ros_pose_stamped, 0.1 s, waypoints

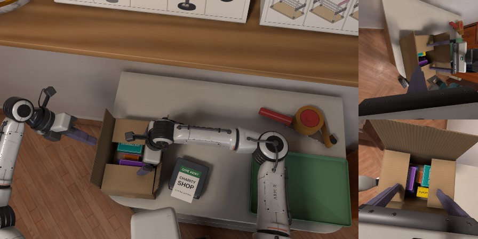R 471 28 124, 10 29 -95, 96 -30 1, 128. L 513 182 221, -17 -54 -82, -24 -79 57, 0. Base. Camera 124 -26 1239, 37 -8 -92, -19 -98 1
right_pose: {position: {x: 0.4708, y: 0.0278, z: 0.1238}, orientation: {x: -0.795, y: -0.586, z: -0.127, w: 0.089}}
right_gripper: {position: 0.1276}
left_pose: {position: {x: 0.5133, y: 0.1825, z: 0.2213}, orientation: {x: 0.944, y: -0.143, z: -0.046, w: 0.294}}
left_gripper: {position: 0.0000}
base: {forward: 0.0000, left: 0.0000, turn_left: 0.000}

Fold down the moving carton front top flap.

right_pose: {position: {x: 0.4700, y: 0.0296, z: 0.1211}, orientation: {x: -0.795, y: -0.587, z: -0.125, w: 0.092}}
right_gripper: {position: 0.1277}
left_pose: {position: {x: 0.5111, y: 0.1713, z: 0.2135}, orientation: {x: 0.944, y: -0.143, z: -0.046, w: 0.294}}
base: {forward: -0.0001, left: 0.0000, turn_left: 0.000}
